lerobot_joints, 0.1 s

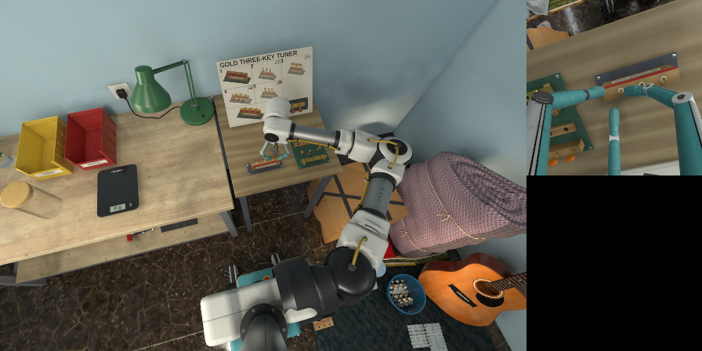R joints 78 48 -84 112 81 -91 21, 544 -199 81, -1 -1 -100, 73 68 -1, 31, tips 0 -22 200, 19 11 199, -19 11 199. Torso joints 428. Base. Camera 42 -22 1050, 40 -10 -91, -24 -97 0
{"j1.pos": 77.7, "j2.pos": 48.1, "j3.pos": -83.9, "j4.pos": 112.4, "j5.pos": 80.6, "j6.pos": -91.0, "j7.pos": 20.8, "grip.pos": 18, "thumb_x.pos": 0.0, "thumb_y.pos": -21.6, "thumb_z.pos": 199.6, "index_x.pos": 19.4, "index_y.pos": 11.3, "index_z.pos": 199.2, "middle_x.pos": -18.6, "middle_y.pos": 10.6, "middle_z.pos": 199.5, "t1.pos": 427.8, "forward.pos": 0.0, "left.pos": 0.0, "turn_left.pos": 0.0}

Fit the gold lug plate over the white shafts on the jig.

{"j1.pos": 79.0, "j2.pos": 52.2, "j3.pos": -85.0, "j4.pos": 113.0, "j5.pos": 80.7, "j6.pos": -93.3, "j7.pos": 5.1, "grip.pos": 18, "thumb_x.pos": 0.0, "thumb_y.pos": -21.9, "thumb_z.pos": 199.6, "index_x.pos": 18.9, "index_y.pos": 11.2, "index_z.pos": 199.2, "middle_x.pos": -18.5, "middle_y.pos": 10.3, "middle_z.pos": 199.5, "t1.pos": 428.0, "forward.pos": 0.0, "left.pos": 0.0, "turn_left.pos": 0.0}
